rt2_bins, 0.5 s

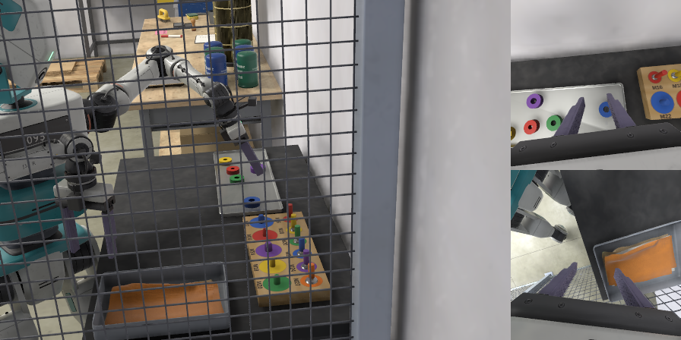R 420 -25 989, 0 0 -100, 88 47 0, 90. L 311 596 966, 23 35 -91, 84 -55 1, 54. Base. Camera 1691 -634 1756, -69 61 -40, 68 73 -5

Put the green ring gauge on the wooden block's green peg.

0 128 128 128 128 128 128 76 51 152 124 126 130 175 136 128 128 128
